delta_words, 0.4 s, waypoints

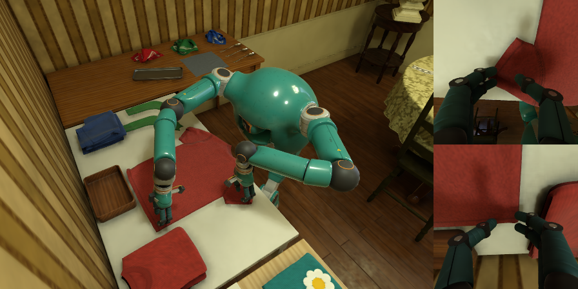R -214 912 546, -20 97 -13, 53 -1 -85, 30, tips 0 -24 145, 12 23 147, -12 23 146. L 92 910 645, 0 100 1, -53 0 85, 30, tips 0 24 146, 12 -23 147, -12 -23 147. Base. Camera 958, 0 71 71, 100 1 0

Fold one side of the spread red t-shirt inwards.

R left 1 down 27 near 4 tipnear 1 ccw 1 tipright 4 open 1t500500500i500499500m500500500 L right 1 down 29 near 1 tipaway 0 open 1t500500500i500501500m500500500 B500500500
